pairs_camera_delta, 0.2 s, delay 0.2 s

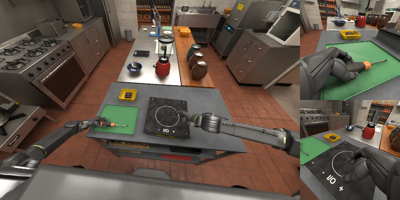R 154 124 599, -52 57 64, -11 -78 61, 44, tips 13 11 105, 20 68 105, 6 68 105, -8 34 55, -18 33 50. L -331 175 743, 71 49 51, -11 78 -62, 26, tips 15 -18 105, 21 -57 106, 5 -57 106, -9 -36 47, -18 -35 42. Base. Head 6 52. Camera 719, 0 -62 -78

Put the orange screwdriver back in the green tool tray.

R: position x=+0 y=+0 z=+0 thumb thumb_x=+0 thumb_y=+0 thumb_z=+0 index index_x=+0 index_y=+0 index_z=+0 ring ring_x=+0 ring_y=+0 ring_z=-1 little little_x=+0 little_y=+0 little_z=+0 | L: position x=-1 y=+1 z=+2 rotation rx=+0.0 ry=-0.4 rz=+0.4 grip=-15 thumb thumb_x=-6 thumb_y=-14 thumb_z=-4 index index_x=-1 index_y=+5 index_z=-1 middle middle_x=+0 middle_y=+7 middle_z=-2 ring ring_x=+0 ring_y=+0 ring_z=+0 little little_x=+0 little_y=+0 little_z=+0 | base forward=+0 left=+0 turn_left=+0.0
